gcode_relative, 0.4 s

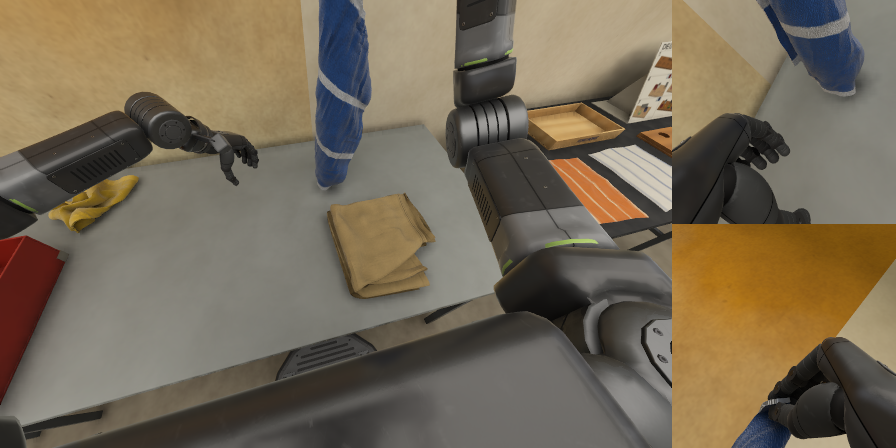R 655 -155 652, 82 39 -42, 28 35 89, 0, tips 15 39 125, 22 51 126, 4 51 127, -12 47 122, -28 49 109. L 565 104 183, 0 0 -100, -78 63 0, 58, tips 15 -10 124, 21 -83 125, 4 -83 125, -13 -83 122, -27 -86 109. Base. Head -14 54. Camera 76 -18 596, 54 -14 -83, -25 -97 1

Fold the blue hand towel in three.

T2 G91 G1 X0.0 Y0.0 Z0.0 A0.0 B0.0 C0.0 S57.3
